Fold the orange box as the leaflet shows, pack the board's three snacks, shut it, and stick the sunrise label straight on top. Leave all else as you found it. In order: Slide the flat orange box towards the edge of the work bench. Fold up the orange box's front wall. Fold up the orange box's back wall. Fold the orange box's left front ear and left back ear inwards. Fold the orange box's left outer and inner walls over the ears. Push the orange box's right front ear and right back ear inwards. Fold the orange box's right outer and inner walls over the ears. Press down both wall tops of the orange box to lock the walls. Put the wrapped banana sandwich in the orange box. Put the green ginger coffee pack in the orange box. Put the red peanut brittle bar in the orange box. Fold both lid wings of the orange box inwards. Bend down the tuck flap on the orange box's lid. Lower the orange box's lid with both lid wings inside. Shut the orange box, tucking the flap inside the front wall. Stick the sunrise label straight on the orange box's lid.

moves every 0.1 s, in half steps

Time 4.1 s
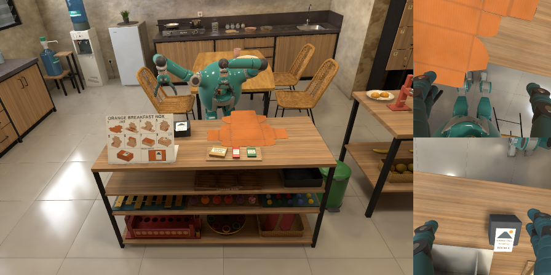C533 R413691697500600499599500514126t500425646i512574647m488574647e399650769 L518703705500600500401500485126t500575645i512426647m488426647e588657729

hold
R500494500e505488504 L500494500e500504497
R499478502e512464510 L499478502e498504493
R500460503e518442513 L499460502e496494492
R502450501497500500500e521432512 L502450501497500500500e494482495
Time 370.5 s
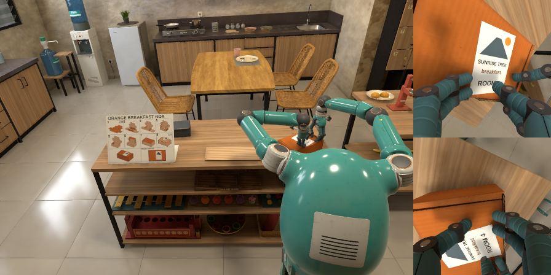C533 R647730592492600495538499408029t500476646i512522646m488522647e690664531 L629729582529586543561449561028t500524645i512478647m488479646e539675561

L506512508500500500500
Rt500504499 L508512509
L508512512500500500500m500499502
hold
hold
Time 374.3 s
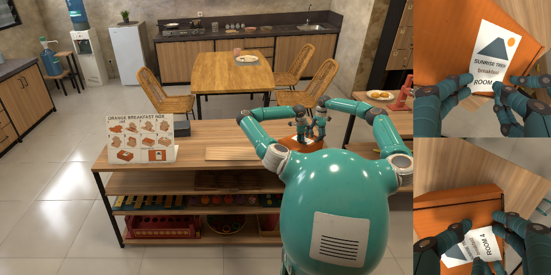C533 R647730592492600495539498408028t500477645i512522646m488522647e690664531 L630726585533592521557463573029t500524645i512480646m488476647e537674560

L501494511491498495500i500498500m500517493
Rt500499502 L500496510491498495500m500517494
L500500510493496496500i500495501
Li500497501
L499504504m500501501
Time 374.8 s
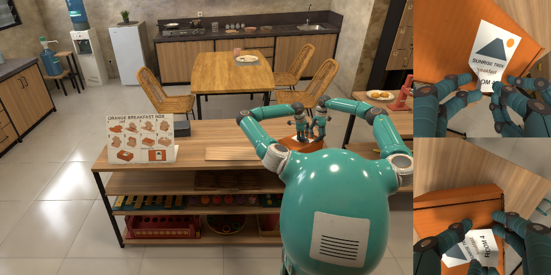C533 R647730592491599495539499408028t500477646i512522646m488522647e690664531 L630725586535592516555466576021t500524645i512477646m488494640e537674560

Li500501500m500496503
Li500501500m500492504
Rt500498501 L499502504498500499500m500489505
L498500506m500488505
L499498507497500500500m500488504
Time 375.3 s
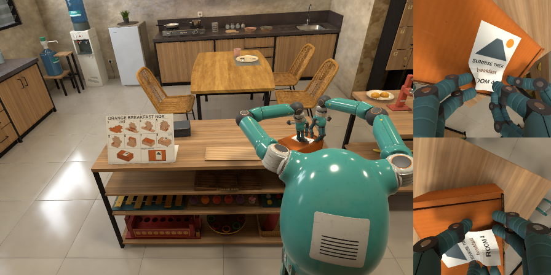C533 R647730592491599495539499408028t500477646i512522646m488522647e690664531 L630725586536592516555466576025t500523645i512478646m488485645e537675560

L501498506
L502494504497500500500m500496500
L502494504496500499500m500499500
L502494504
Rt500497501 L501496506
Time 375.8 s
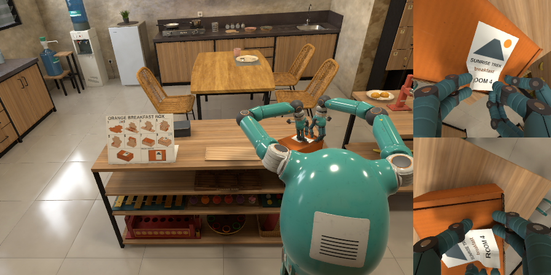C533 R647730592491599495539499408028t500477645i512522646m488522647e690664531 L630723587536592513555468577029t500523645i512478646m488478647e537674560

L501498506498500499500
L500500503
hold
hold
L499500504495500496500
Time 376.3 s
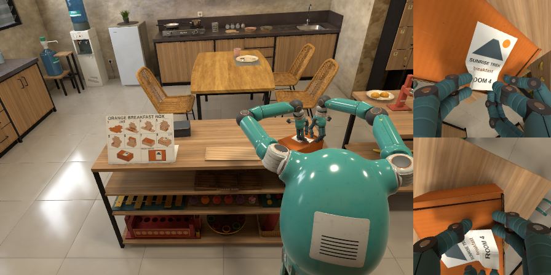C533 R647730592491599495539498408028t500477645i512522646m488522647e690664531 L630723588537592512554468578029t500523645i512478646m488478647e537674560

L498500506491500492500
L496500507488500493500
L495498509488500493500
L495500506489500491500
Rt500497502 L496500507489500491500
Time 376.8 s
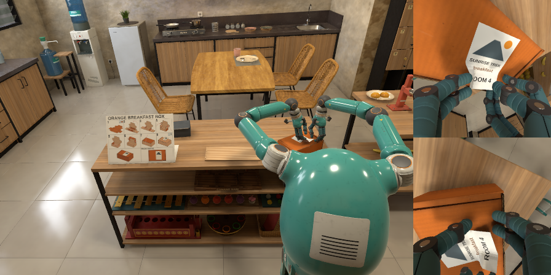C533 R647730592491599495539498408028t500477645i512522646m488522647e690664531 L629722589543590503552472581029t500523645i512478646m488478647e535677560

L496498507489500491500
L496500507489502494500
L498500506493500496500
L500500503497500497500
hold
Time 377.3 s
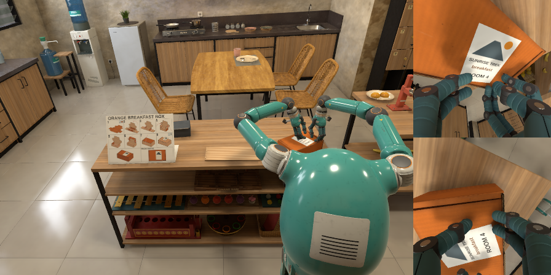C533 R647730592491599495539498408028t500477645i512522646m488522647e690664531 L628722590548588497551475582029t500523645i512478646m488478647e534678560

hold
R503518503496496499500 L501504498504504501500
R505514509496494499500 L502506494509510502500
R507512514496494499500 L501506493510512503500
R510508516497494500500t500494502 L501506493510512503500
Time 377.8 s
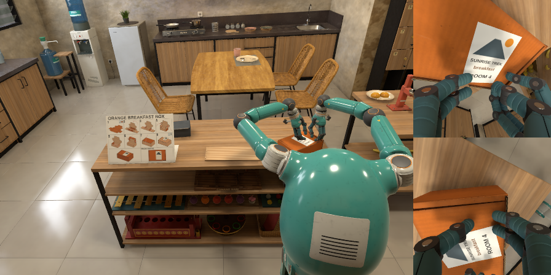C533 R647730593492599494542497409025t500480645i512522646m488522647e688666532 L628722588547588499556471578029t500523645i512478646m488478647e533678559

R510506519497494500500t500493502 L502506494510512503500
R509502518497496500500t500492502 L502506494509512502500
R503496513499496504500 L501506493509512502500
R498490509502498510500t500494501 L501506493509512502500
R497488510502498520500t500499500 L501504493510512503500
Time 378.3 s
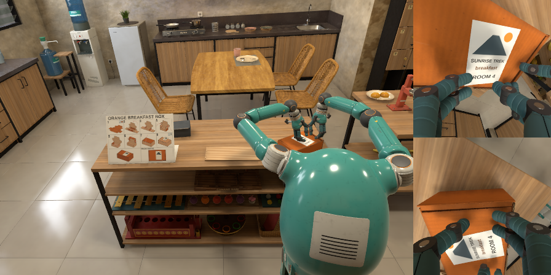C533 R648728597487599493546500411033t500472647i512522646m488522647e685668532 L629724586545590502566466567029t500523645i512478646m488478647e533678559

R495492512503498531500t500503499 L499504492510510503500
R494496516503498537500t500504499 L499506492509510502500
R494496516503498537500t500504499 L501506493509512502500
R494496516503498534500 L501506493510512503500
R494498513503498531500 L501506493510512503500
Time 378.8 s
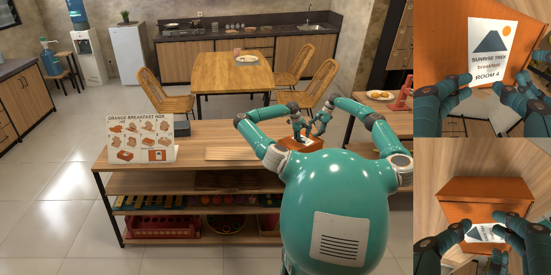C533 R646727602456590495545517412029t500476646i512522646m488522647e691673532 L629725584542590506574462556029t500523645i512478646m488478647e533678559

R495506509503498521500 L499506492510512500500
R499512504502500510500 L499506492510512500500
R499512502500500503500 L499504492510512503500
R498510499 L501504493510512503500
R498510499 L501506493509512502500
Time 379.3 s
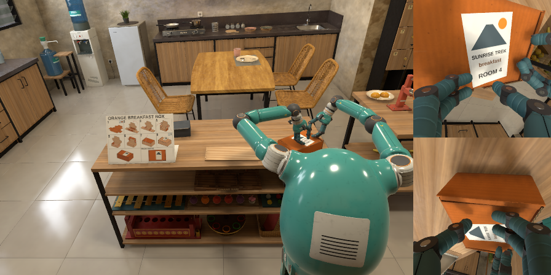C533 R645728602450586495544521413028t500477646i512521646m488522647e692677532 L629726582542590510580458543029t500523645i512478646m488478647e532678559

R499512502 L501506493509510502500
R499512502 Le498490499
R499512502i500501502 L500502500
hold
hold
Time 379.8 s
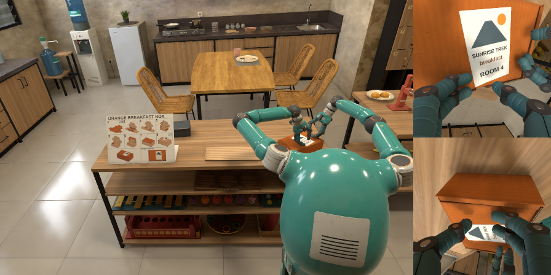C533 R645729602450587495544521413028t500477646i512520646m488522647e692677532 L629727581541590511582458539029t500523645i512478646m488478647e532677559

Ri500503503
hold
L500500503
Ri500504503
L500500503
Ri500505502
hold
Ri500506502
L499504502
R497518500 L499512502
Ri500506503 L500516503
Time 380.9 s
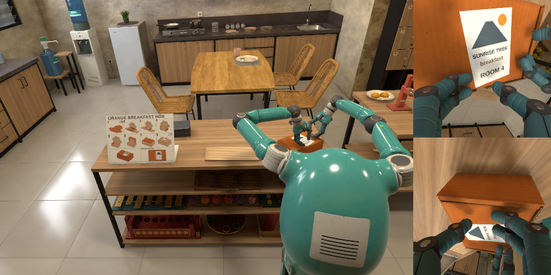C533 R645728602450587495544521413028t500477646i512521646m488522647e692677532 L629727581541590511582458539029t500523645i512478646m488478647e532677559

R496518502i500507503 L502512501
L500508503
Ri500508503 L500510503
Ri500508503 L503510505i500498501
Ri500509503 L506508505
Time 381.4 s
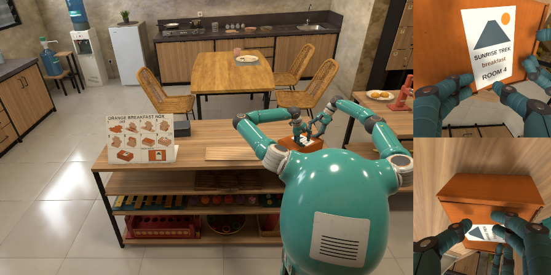C533 R645728602450587496544521413028t500477646i512520646m488522647e692677532 L629729581541590511582458539027t500523645i512480645m488478646e532678559

L506508508i500496502
Ri500510504 L506508508
L506508508i500495502
L508508509i500495503
Ri500511504 L508508509i500495503
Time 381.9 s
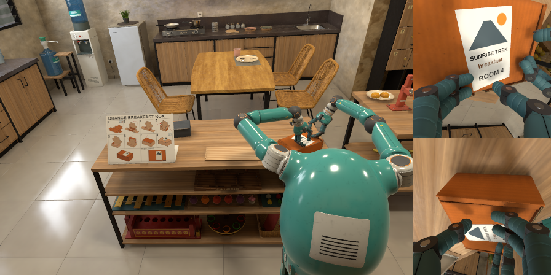C533 R645728602450587496544521413028t500477646i512520646m488522647e692677532 L630729582541591511582458539028t500523645i512479645m488478647e534678560

L508510509i500495503
R496518502499498502500 L509512510
Ri500512504 L511514512
hold
Li500500503
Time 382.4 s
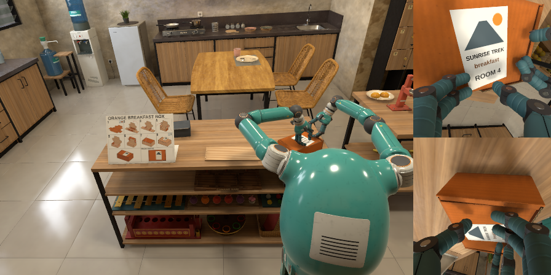C533 R645728602450587495544521413028t500477646i512520646m488522647e691677532 L631728583540591511582459539030t500523645i512475646m488478647e535678560

Ri500513504 L507516511
Li500501503
Li500502502
Ri500514504 Li500503502
L507518511i500504502
L508518512i500505501
Ri500515505 L510518513
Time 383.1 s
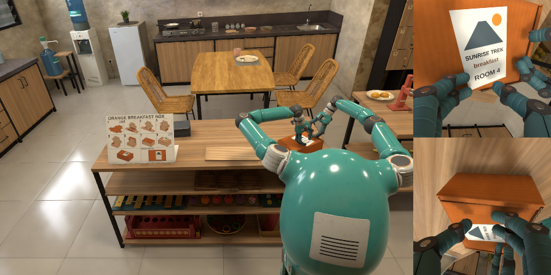C533 R645728602450587496544521413028t500477646i512521646m488522647e691677532 L631728583540591511582459539030t500524645i512474647m488478647e536678560

Li500506501
L508518512i500508501
Ri500516504 Li500509500
Li500510500
hold
Ri500517504 Li500511499
L507514511i500512499
L505512509i500513499
L505510509
Ri500517503 L506508508503502497500i500513498
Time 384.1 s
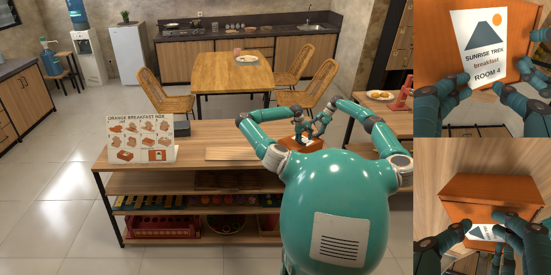C533 R645728602450587496544521413028t500477646i512521647m488522647e691677532 L631728583540591511582459539030t500524645i512475648m488478647e536678560

L506506508i500514497
Ri500518503 L505504507503502500500
L505500507503502503500i500514497
L506498505505502504500i500514496
L506494505506500505500i500514496
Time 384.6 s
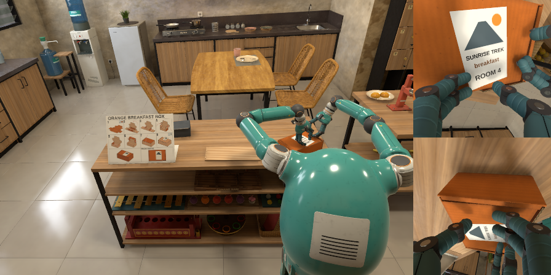C533 R645728603450586495544521413029t500477646i512522646m488522647e691677532 L631728583537592512584462538030t500524645i512476648m488478647e537677561

L505494504506500505500i500515495
L503496505i500515495
Li500514495
hold
hold
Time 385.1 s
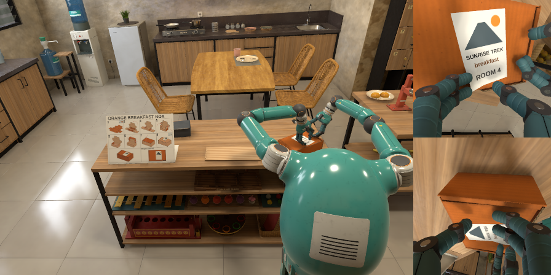C533 R645728603450586496544521413029t500477646i512522646m488522647e691677532 L631727583534593514585463538028t500524645i512478647m488478647e538676561

L506498505506502505500i500513495
L507498504509500510500
Ri500516504 L509498505511500512500i500513495
L507498504511500512500
L507496504512502510500i500512495
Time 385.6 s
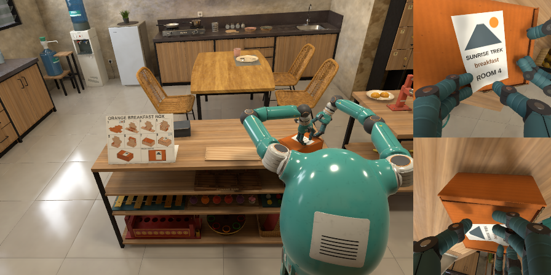C533 R645728603450586496544521413029t500477646i512522646m488522647e691677532 L632727582525595520588469536028t500524645i512479646m488478647e543674562

L507496504511502512500
L507498504511500512500
L507500504509500510500i500509497
Li500506499
Li500503500
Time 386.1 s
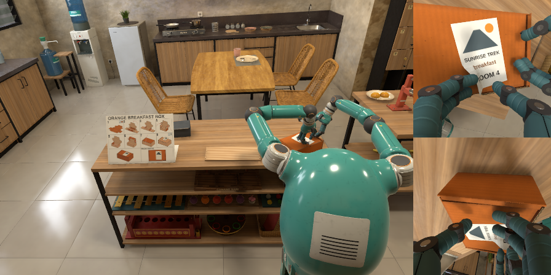C533 R645728602450586495544521413029t500477646i512522646m488522647e691677532 L632726583516595528591474533024t500524645i512487643m488478647e549671563

Li500499501
Li500496502
Ri500516505 L503502500500500500500i500494503
L503504503500492500500i500493503
L505504504500486500500i500493503
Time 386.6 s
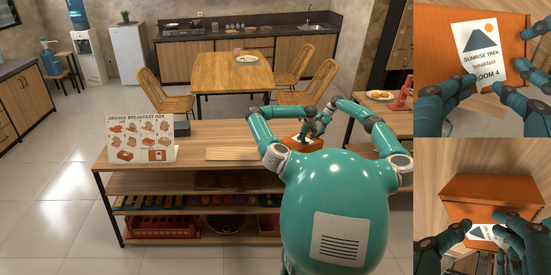C533 R645728602450586495544521413029t500477646i512522647m488522647e691677532 L633726582516595528590474534025t500524645i512485645m488478647e549671563

Ri500516504 L503504505500482500500i500493502
L502504507500482500500i500495502
L502504507500482500500i500497501
L503502505500482500500
L503502505500480500500
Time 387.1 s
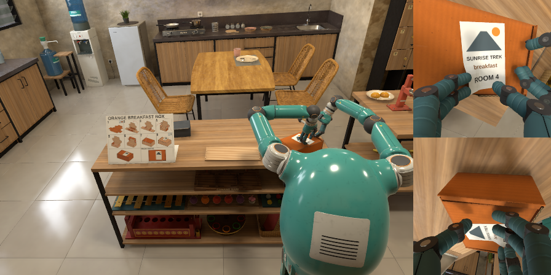C533 R645728602450587495544521413028t500477646i512522647m488522647e691677532 L633726583510595531583475550030t500524645i512476647m488476647e553671564

L503502505500480500500m500503499
Ri500516503 L503502505500482500500i500501500
L502500504500482500500m500501500
L501500506500482500500i500502499
L502502504500482500500
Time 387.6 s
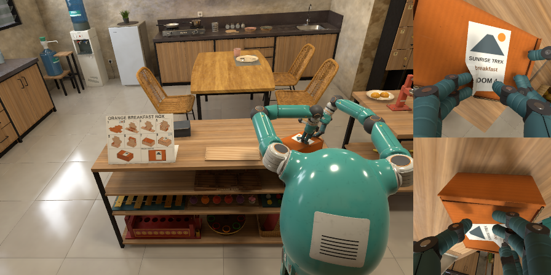C533 R645728603450586495544521413029t500477646i512523647m488522647e691677532 L634726584505595532573474564029t500524645i512477647m488478647e557671564

L502502504500482500500
R497520497 L502502504500484500500
L500502503500490500500
hold
hold
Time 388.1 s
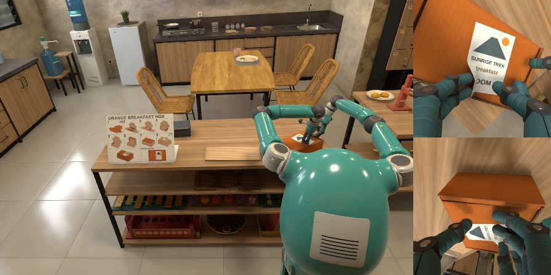C533 R645728602450586495544521413029t500477646i512522647m488522647e691677532 L634727585501594533565474572028t500524645i512478646m488478647e559671564

L499502502498500493500
L497502503499500486500
Ri500515503 L496504502498500483500
L496504502497502482500e464504496
L497504503496504483500
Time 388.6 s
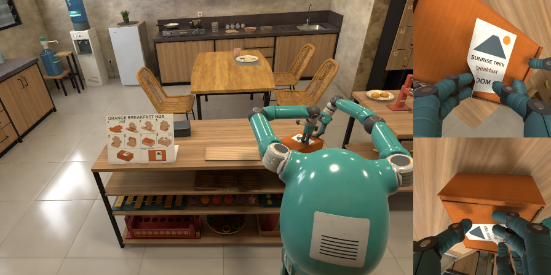C533 R645728602450586495544521413029t500477646i512522646m488522647e691677532 L633727585513594531562468572028t500524645i512478646m488478647e552673564

L497504503497506485500
L497504503497508487500
L497504503499510489500
Ri500515504 L500504503499512492500
L500502503501514493500
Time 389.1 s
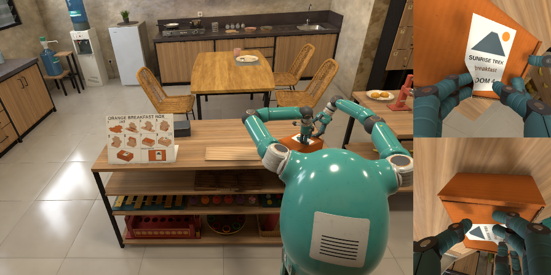C533 R645728602450586495544521413029t500477646i512522646m488522647e692677532 L633728585526592528564462567028t500524645i512478646m488478647e544675563

L500502503501516496500
L500500503503516497500
L502500504503516497500
L500502503503516497500
hold
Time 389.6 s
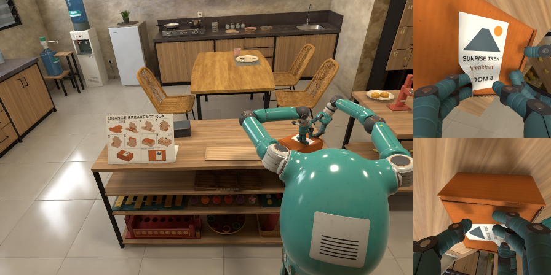C533 R645728602450586495544521413029t500477646i512522646m488522647e692677532 L634728585532591526571458557028t500524645i512478646m488478647e541676562

hold
L502500501
hold
Lt500496500i500503500m500504500
L499502502t500496499m500503499
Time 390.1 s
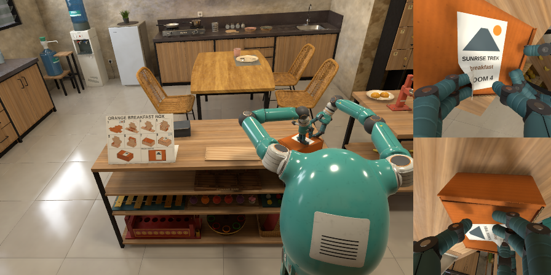C533 R645728602450586495544521413029t500477646i512522646m488522647e692677532 L634728585533591526572458555027t500523645i512479646m488478647e540676562

L497502500t500497500m500503500
L496504499t500495500i500505500m500505500
L497504497
Ri500515505 L497504497t500496500i500505500m500505500
L496504499t500495500i500505500m500505500
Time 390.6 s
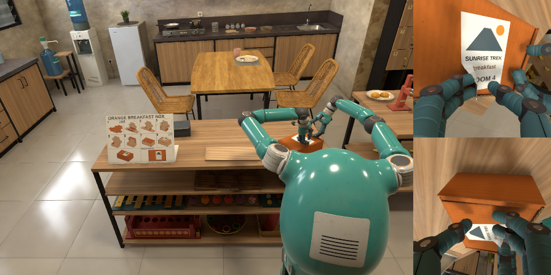C533 R645728602450586495544521413029t500477646i512522646m488522647e692677532 L633728584533591526572458555015t500516645i512484646m488484647e539677561

L494504498i500505500m500505500
Ri500515504 L494506498t500496500i500505500m500505500
L496504499t500495500i500505500m500505500
L496504499i500505500m500505500
Lt500495500i500505500m500505500
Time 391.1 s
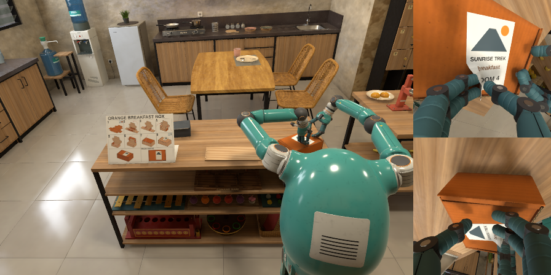C533 R645728602450586495544521413028t500477646i512522647m488522647e692677532 L631729583533591526572458555002t500510645i512491647m488491647e538677561

Lt500495500i500505500m500505500
Ri500515503 L499502502t500497499i500502499m500503499
Lt500492496i500506497m500507497
Lt500487492i500510494m500511494
Lt500487492
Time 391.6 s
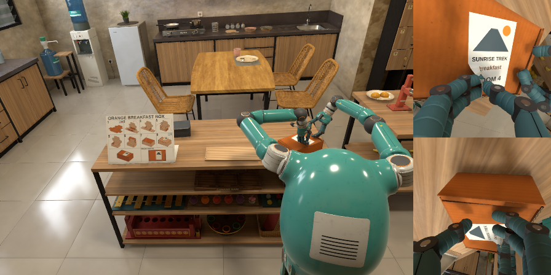C533 R645728602450586495544521413028t500477646i512522647m488522647e692677532 L631729583533591526572458555000t500507645i512494646m488494647e538677561

Lt500486493i500511495m500512494
hold
L500498503501500498500i500510496
L500496503501500493500
Ri500515503 L497494503500500487500
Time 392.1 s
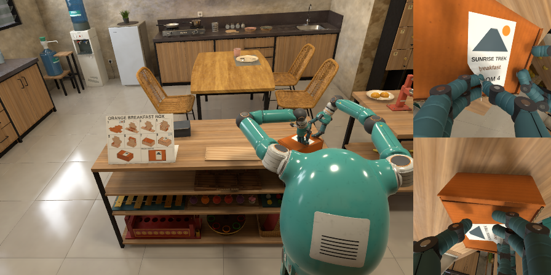C533 R645728602450586495544521413028t500477646i512522647m488522647e692677532 L631729583536590526570456555000t500507645i512494646m488494646e537677561

L497490503500500484500
L497490503500500484500
L499488502500498484500
L499486502500498484500
L499486502500500484500i500512494
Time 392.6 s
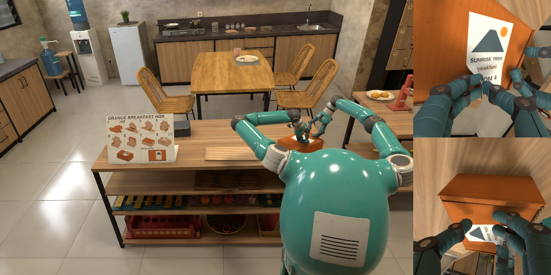C533 R645728603450586495544521413029t500477646i512523646m488522647e692677532 L631728584547584526564447556000t500506645i512493647m488494646e530679558

L497488503500500484500
Ri500514504 L496484502500498484500
L496492502500498487500
L502500501499500492500
hold
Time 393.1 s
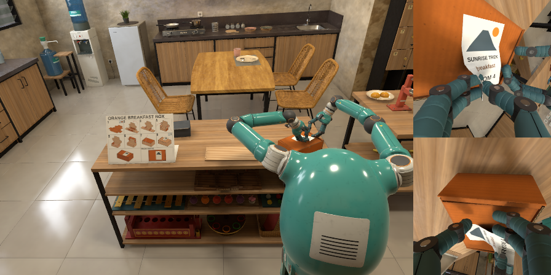C533 R645728602450587495544521413029t500477646i512523646m488522647e692677532 L630724584557578527556439556000t500507645i512494646m488494646e524680555

Ri500513504 L503504500
L503504500500500500500
L503504500
hold
L503504500498500499500
Ri500513504 L497502500499498492500e488500493
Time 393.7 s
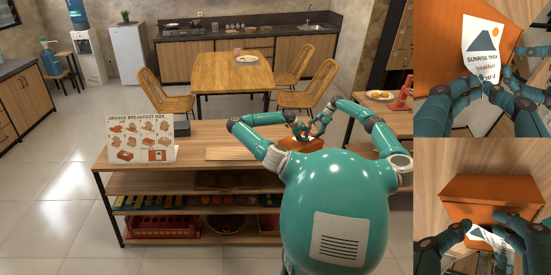C533 R645728602450587495544521413029t500477646i512523646m488522647e692677532 L630724584557577527556439556000t500507645i512494646m488494646e524680555

L493500502500498484500
L490500502500498482500
Ri500513504 L487500503498496480500
L489500504500496482500
L491500505501496483500
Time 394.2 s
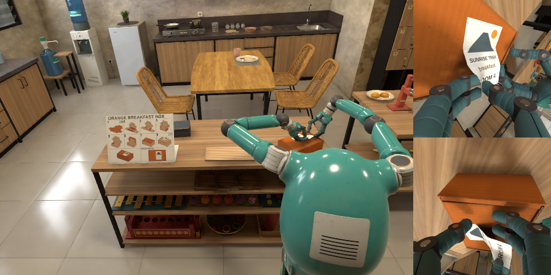C533 R645728602450586495544521413029t500477646i512522646m488522647e692677532 L628723585568567529544431557000t500506645i512494646m488494646e516682550

L491498505503494481500
L491498505503494481500
L492498506506494484500
L493496505509494486500
L496494502513496487500
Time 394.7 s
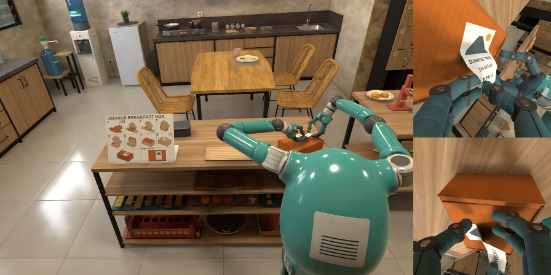C533 R645728602450586495544521413029t500477646i512522646m488522647e692677532 L626721586576554536529422556000t500506645i512494646m488494646e510685546

L498492499516496490500
L500488497518496494500
Ri500512504 L498490499518496497500e495520493
L501490498518496500500e497510497
L501492498517498504500
